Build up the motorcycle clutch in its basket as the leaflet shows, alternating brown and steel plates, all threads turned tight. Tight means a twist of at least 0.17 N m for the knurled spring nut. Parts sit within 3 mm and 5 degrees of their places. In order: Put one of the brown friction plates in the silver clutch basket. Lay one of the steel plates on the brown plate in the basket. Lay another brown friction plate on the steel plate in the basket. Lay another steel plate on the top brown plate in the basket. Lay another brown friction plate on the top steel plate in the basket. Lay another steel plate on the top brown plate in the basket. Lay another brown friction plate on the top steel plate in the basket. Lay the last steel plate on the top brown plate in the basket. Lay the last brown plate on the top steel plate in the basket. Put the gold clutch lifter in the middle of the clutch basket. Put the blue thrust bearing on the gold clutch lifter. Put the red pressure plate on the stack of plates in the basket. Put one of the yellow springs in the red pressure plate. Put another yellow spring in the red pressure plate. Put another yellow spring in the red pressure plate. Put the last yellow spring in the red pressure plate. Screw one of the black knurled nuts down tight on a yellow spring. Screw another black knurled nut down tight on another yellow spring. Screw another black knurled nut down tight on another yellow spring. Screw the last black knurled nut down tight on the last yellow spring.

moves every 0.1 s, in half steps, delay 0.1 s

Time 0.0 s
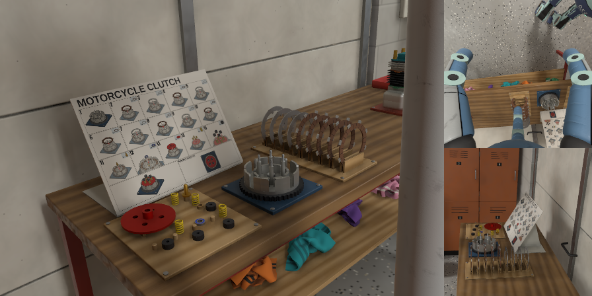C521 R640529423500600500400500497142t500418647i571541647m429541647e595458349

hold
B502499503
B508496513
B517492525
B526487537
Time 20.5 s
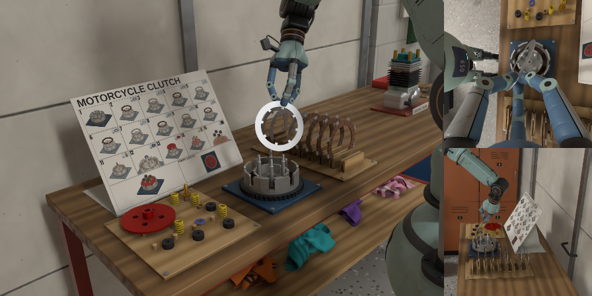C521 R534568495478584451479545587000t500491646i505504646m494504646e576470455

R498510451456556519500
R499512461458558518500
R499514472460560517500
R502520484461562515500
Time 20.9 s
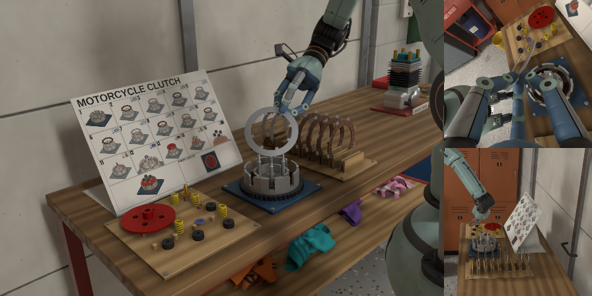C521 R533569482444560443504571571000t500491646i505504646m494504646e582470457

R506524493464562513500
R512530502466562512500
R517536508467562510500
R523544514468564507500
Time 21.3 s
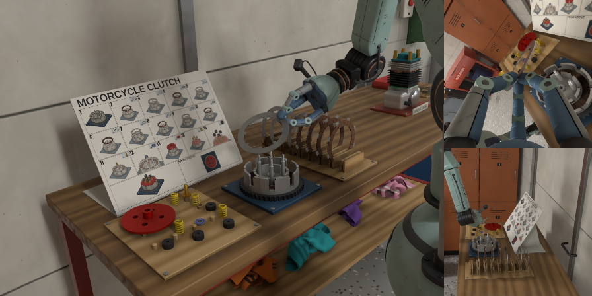C521 R533574480413536466523590537000t500491646i505504646m494504646e588473462

R529546518470562506500
R527540517476550506500
R521532513482538503500
R510518509489522500500
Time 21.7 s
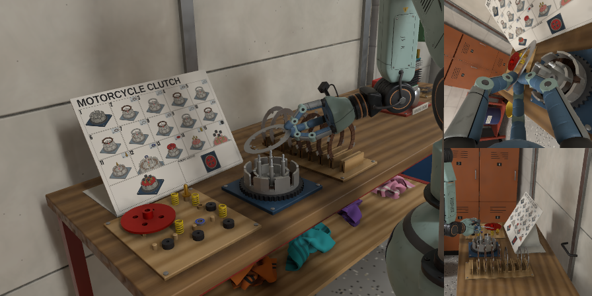C521 R538583484404528500528596505000t500491646i505504646m494504646e593480470

hold
hold
hold
R497522499
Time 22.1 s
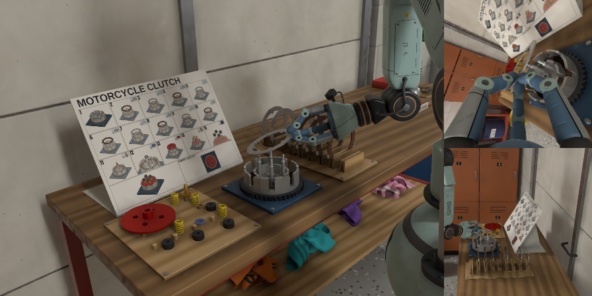C521 R540586486404528509528596497000t500491646i505504646m494504646e594481472

R495548498502498499500
R496560500
R498560501500498500500
R500548500
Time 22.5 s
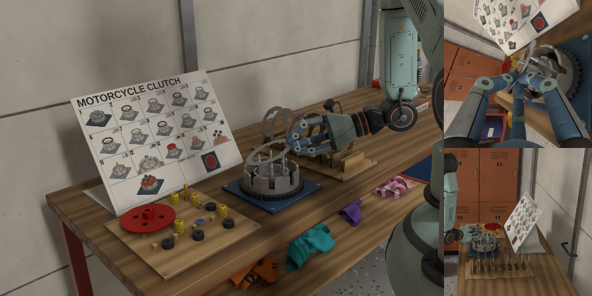C521 R539594485404528508528596498000t500491646i505504646m494504646e594489478

R503536501
R502518499
hold
hold
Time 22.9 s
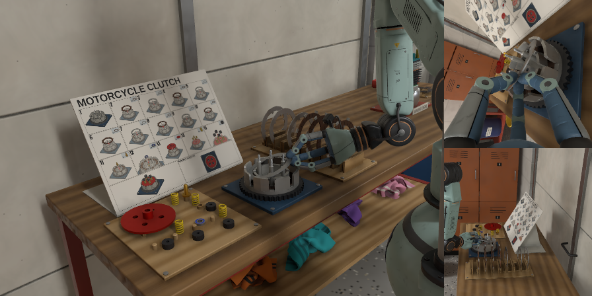C521 R539602486404528507528596498000t500491646i505504646m494504646e594498484

hold
R503500501t500513493i486491489m514491490
R504498500t500503497i496497495m504497496
R506498499t500492499i509504499m492504500
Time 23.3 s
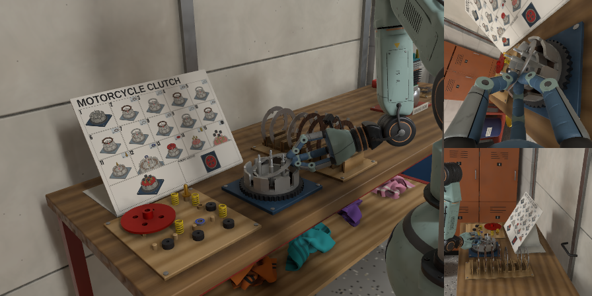C521 R539602485404528507528596498000t500491646i505504646m494504646e594497484

R506498499t500488500i513506501m488506501
R513496499499500494500t500488501
R517496499499500483500t500493501
R520498500498500475500t500498500
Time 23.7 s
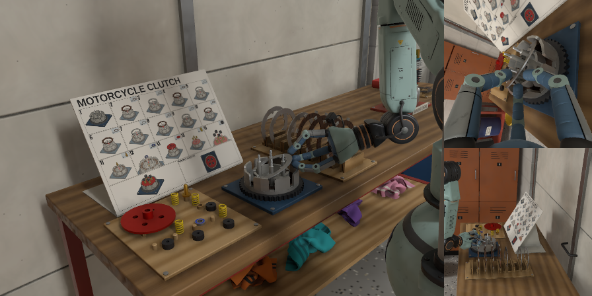C521 R541602485405530507530595498020t500481646i515509646m485509646e595496483

R519500498498500470500
R513502499497500467500
R504506498496500465500
R498508501498500466500
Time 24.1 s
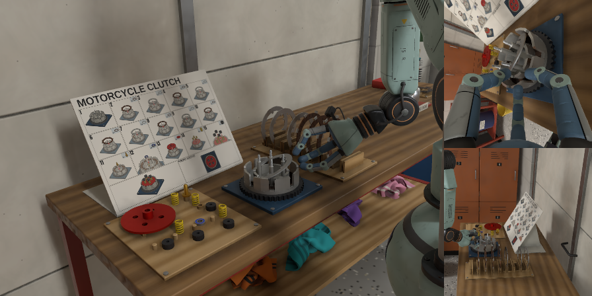C521 R545602485413549507549587496026t500479646i518510647m482511647e594484475

R496508502500500470500
R498506501498500481500
hold
R500500500499500498500
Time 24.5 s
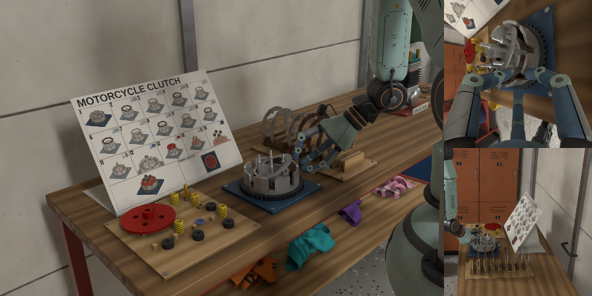C521 R545605485426567506566575495025t500479646i518510647m482511647e589477467

hold
R499498498
R501490497499500494500
R501482497499500487500t500500501
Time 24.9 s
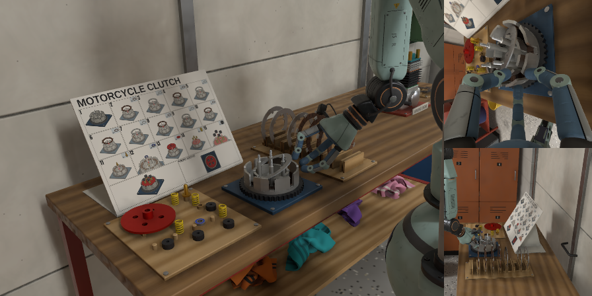C521 R545604485426567506567574495025t500479646i518510647m482511647e588476466

R497478497499500483500
R488480498498500479500
R483486501498498479500
R482494503498500481500
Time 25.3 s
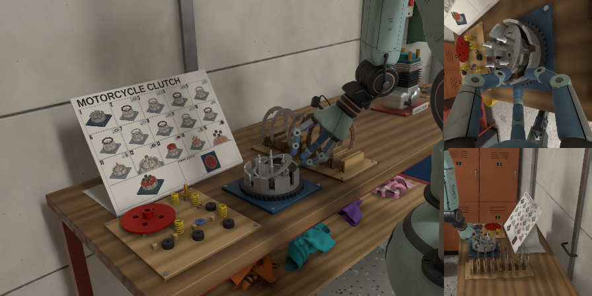C521 R544600485435576505575565494026t500479647i518510647m482511647e586469457

R488500503501500487500
R494502501501500493500
R498502501
hold
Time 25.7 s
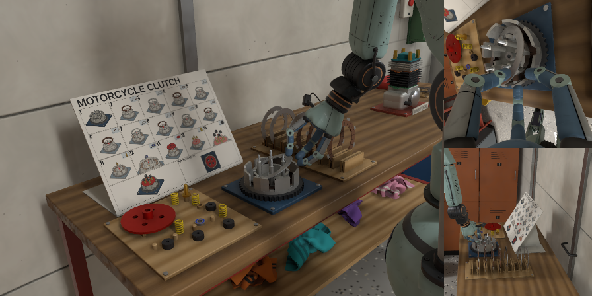C521 R542600485443582505582557494025t500479647i518510647m482511647e582467452

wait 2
R500502500
R500506500
R502508499
R506508499
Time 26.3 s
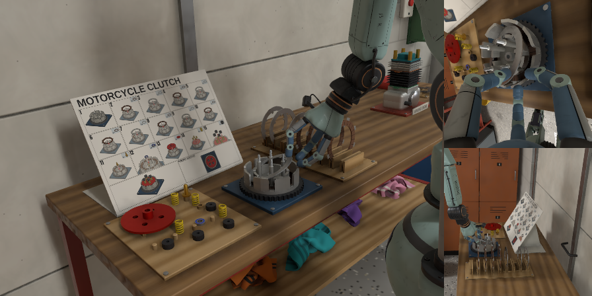C521 R542601485443582505582557494025t500479647i518510647m482511647e582467453

R508508499
R506508499
R506510499
R504510500
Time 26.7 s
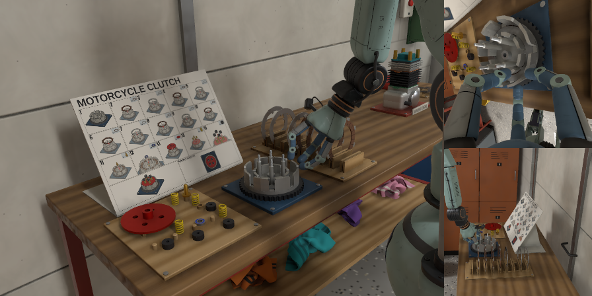C521 R543603485443582505582557494026t500479647i518510647m482511647e582468455

R504508500
R504508498
R502506499
hold
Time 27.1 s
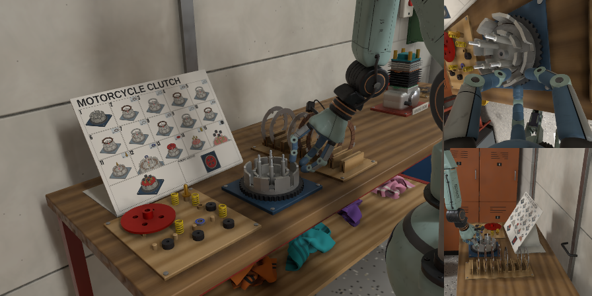C521 R544605485443582505582557494026t500479647i518510647m482511647e582469457

hold
hold
R503472503502496499500
R507442510507486501500
R504426524519466503500
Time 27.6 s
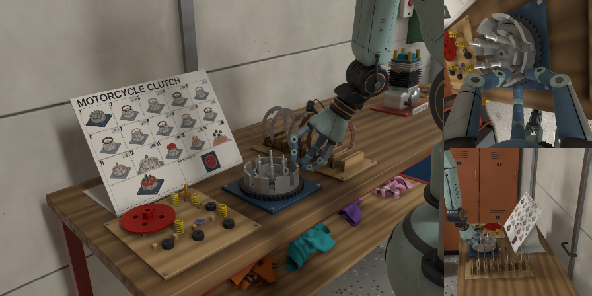C521 R544603485443582504582557495026t500479647i518510647m482511647e583468455

R500424541530448504500
R499424548535440506500
R504430549537438506500
R511438545537436504500
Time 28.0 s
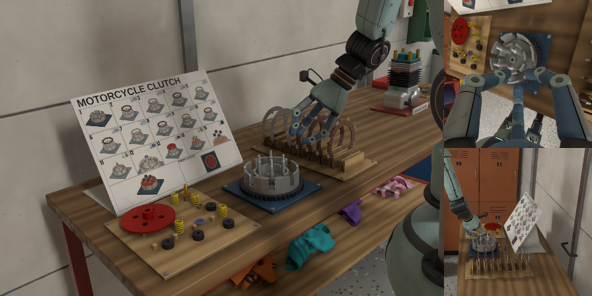C521 R545586493439580500575557534026t500479647i518510647m482511647e587462446

R519444544536436502500
R525454542533436501500
R531464541533436501500
R538476538532436499500
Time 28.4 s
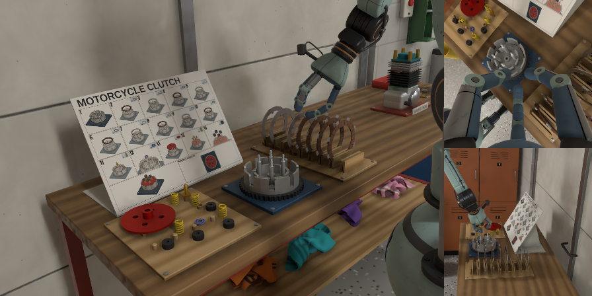C521 R549573502440579492545542579026t500479647i518510647m482511647e590461445

R544486537532436499500
R553498538532434497500
R560508539530434494500
R569516538527432493500
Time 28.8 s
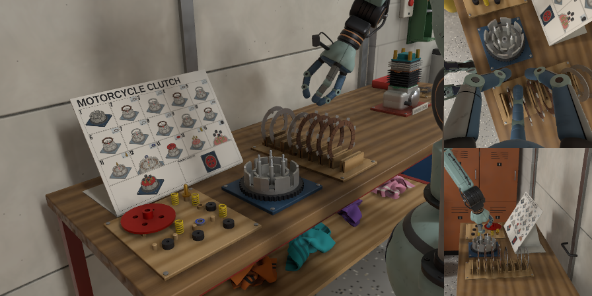C521 R557570509445582485507522597026t500479647i518510647m482511647e592464451

R577524537525432492500
R583534536523434488500
R580540533519440488500
R553546521512460493500
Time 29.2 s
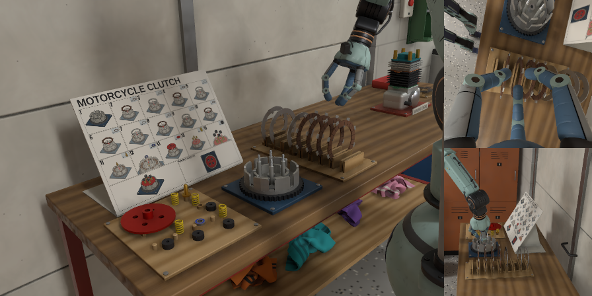C521 R576575518462590477452502588026t500479647i518510647m482511647e595470460

R524548511507482495500
R508532503503494497500
hold
hold
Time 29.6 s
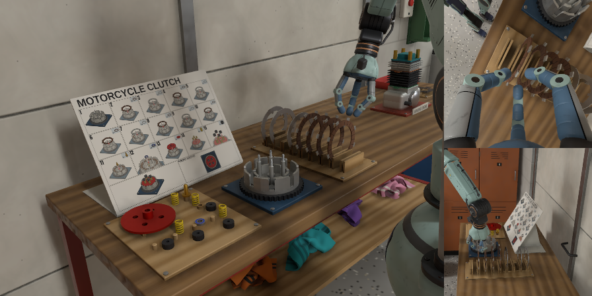C521 R584584521470592476436500577026t500479647i518510647m482511647e597475466

R500500500
R498502501t500506500i495497500m504497500
R495514498
R489526496t500506500m504497500
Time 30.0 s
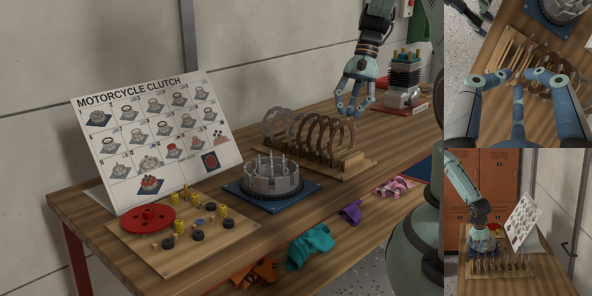C521 R583585521471593476436500577021t500482647i516510647m483510647e596475466

R491528493t500506500i495497500m505498500
R493522494t500506500i495497500m505498500
R496512495t500506500i495497500m505498500
Rt500506500i495497500m505497500
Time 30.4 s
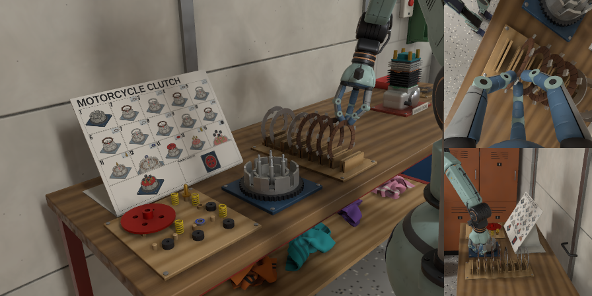C521 R582590520471593476436500577010t500488647i512507647m488507647e596477468

Rt500501499i500499499m505497500
Rm505496499
Rt500504498i497497498m502497498
Rt500511495i490494495m507495495
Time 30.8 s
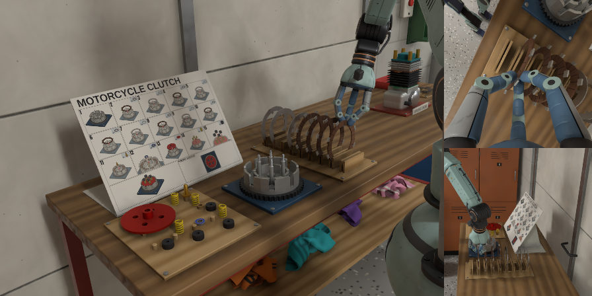C521 R582590520471593476436500577005t500489648i510506647m493505647e596477468

Rt500517492i484490491m512491491
Rt500519489i481488487m517488487
Rt500518490i484487488
Ri485487489
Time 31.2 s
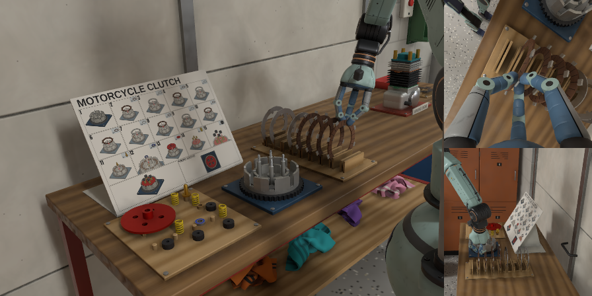C521 R582590520471593476436500577000t500492647i504506645m495506646e595477468

Ri489487491m515488488
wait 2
R500472500
R497442497i490486491
R482424484
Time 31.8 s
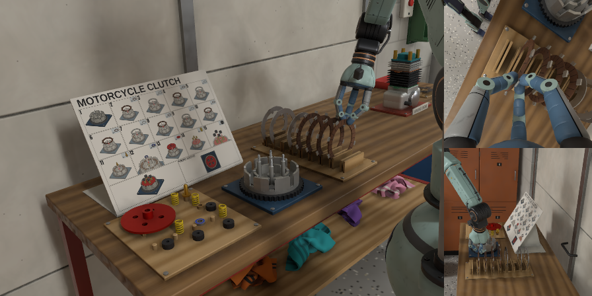C521 R582588520471593476436500577000t500492647i503505645m496506645e595476467

R464420468498502501500
R444436446484516509500
R433458431470532515500
R434478428459542520500i491486492
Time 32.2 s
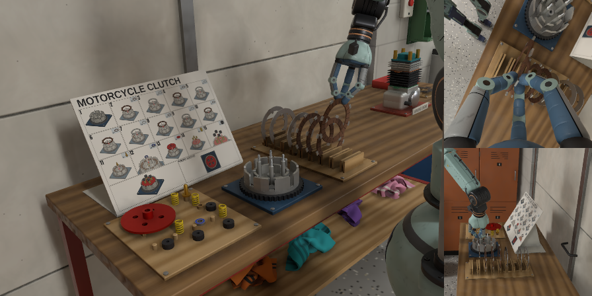C521 R574572513468591474440502580000t500492647i504505645m496505645e593468456

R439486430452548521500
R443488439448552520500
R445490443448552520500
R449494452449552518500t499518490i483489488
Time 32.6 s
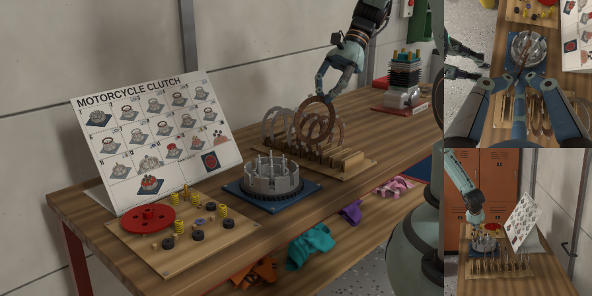C521 R560568498444574461469525592000t500491647i505504646m498505644e593466454

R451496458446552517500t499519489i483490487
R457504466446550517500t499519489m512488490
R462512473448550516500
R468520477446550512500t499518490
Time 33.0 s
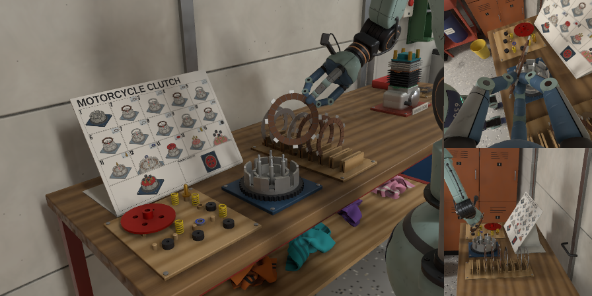C521 R548566488422550463498557582000t500492647i505504646m498506644e594467456

R473528483446550512500t499518490
R477540488446550512500t499518490
R482548495446548510500t499518490
R488556498446548510500t499518490
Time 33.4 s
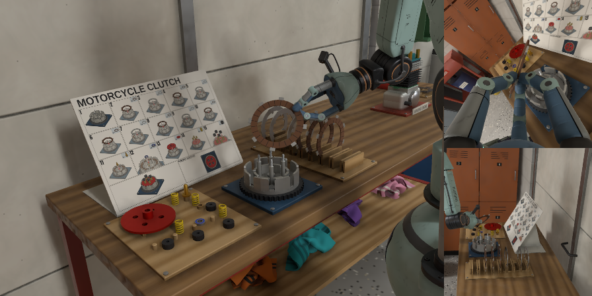C521 R542571485408532477515582555000t500492647i505504646m498506644e595473463

R496560500449548509500t499518490
R500556500457540506500t499518490
R500542500469530505500t499518490
R500522500484516503500t499518490
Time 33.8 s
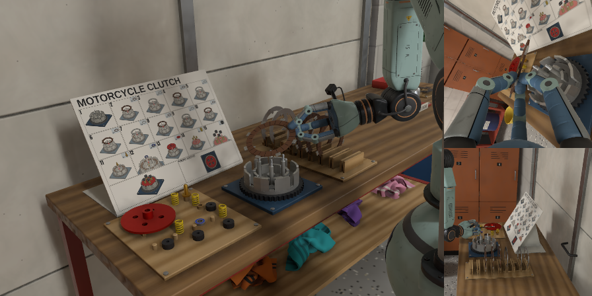C521 R540584485402520503521598507000t500492647i505504646m498506644e596484475

Rt499518490
Rt499518490
Rt499518490
R498500501500500500500t499518490
R498502501490506502500t499518490
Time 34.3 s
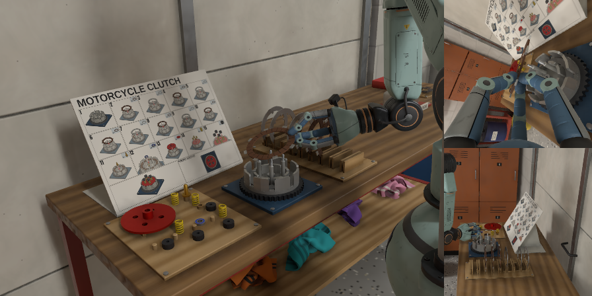C521 R540587485402520509520598498000t500492647i505504646m498506644e596487477

R499504498481512506500t499518490
R500506496477516508500t499518490
R499510498476518506500t499518490
R499528498482512503500t499518490
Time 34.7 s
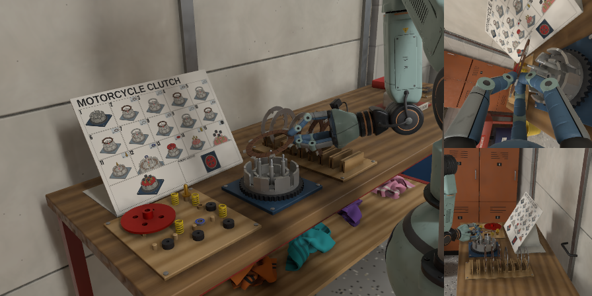C521 R540588485403518513517598488000t500492647i505504646m498506644e596489479

R499546498492506501500t499518490
R498552501496502502500t499518490
R499548503t499518490
R502538499t499518490
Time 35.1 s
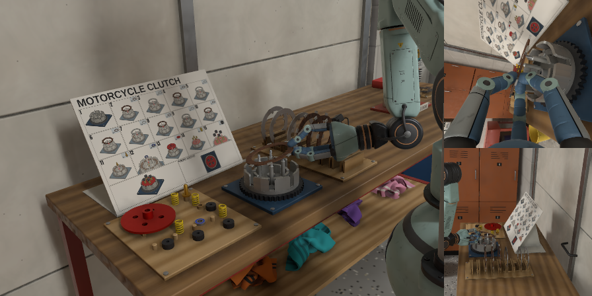C521 R540596485403517519513596476000t500492647i505504646m498506644e595499485

R502526499t499518490
R502514499t499518490
Rt499518490
hold
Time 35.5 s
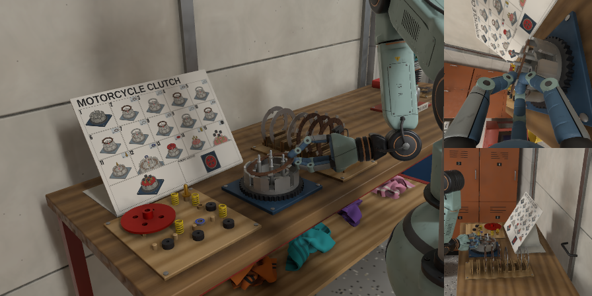C521 R540602485403517518512596476000t500491647i505504646m498505644e595506488

hold
R500500500t500510495i491495494m507494495
R503500501t500500499i499500500m501500500
R504500500t500498500i502501500m498501500
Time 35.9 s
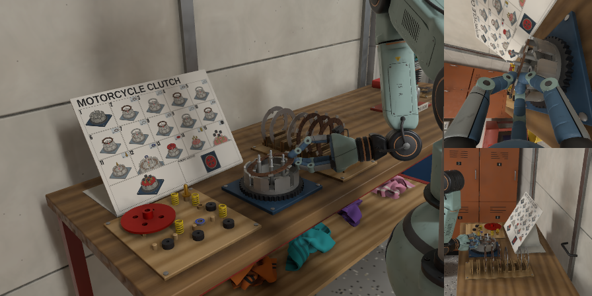C521 R540603485403517518513596476000t500491648i506504646m498506644e595505488

R506498499t500496500i503502500m496502500
R509496496499500494500t500490499i508505499m490504500
R512496493497500484500t500488499i509505500m488503502
R517496493496500476500t500492499m489502502
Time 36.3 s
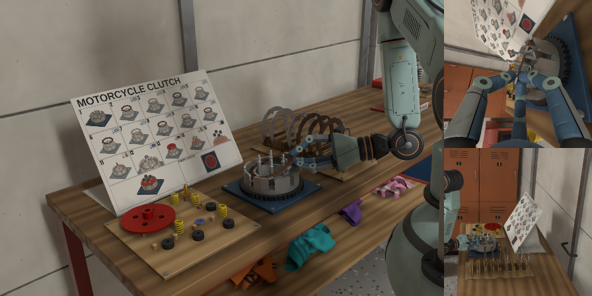C521 R542602485404519518515596476007t500486648i510506646m494508644e596504487

R517500495494500470500i505503501m493501502
R512506497494500466500m496501501
R506512499493500464500t500501500
R500516500494500470500i501500500
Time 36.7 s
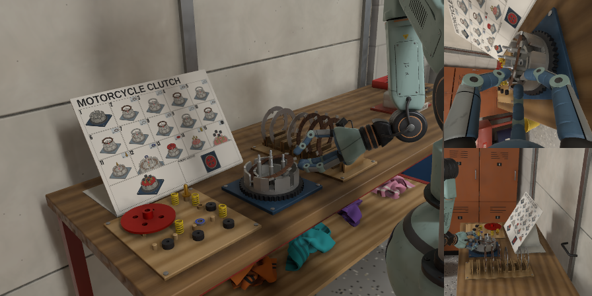C521 R545603484409537518531591472024t500478647i517510647m484510646e596491480

R496516500496500480500m499500500
hold
hold
hold
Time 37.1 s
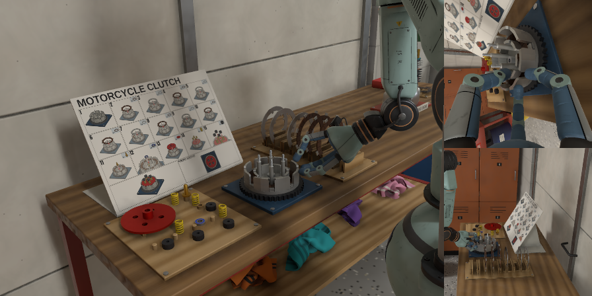C521 R545606484417554516548582469025t500479647i518510647m483511646e592485475

Rm499499500
hold
R498502501
Rm498499500
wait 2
R498474501504494498500m498499501
R494446502508484499500
R483440507518466501500m500500501
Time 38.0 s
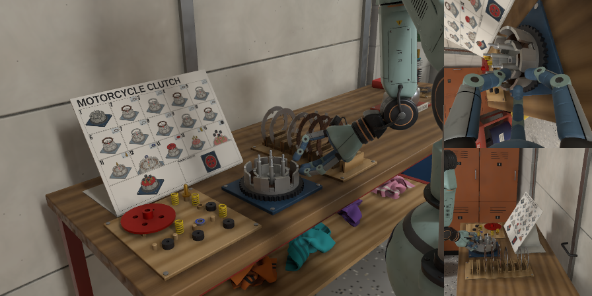C521 R545604484417554515549582471026t500479647i518510647m481510646e592483473

R471448513527446502500
R467454519530438500500m501501500
R471460519532436499500
R478466520534436498500m501500499
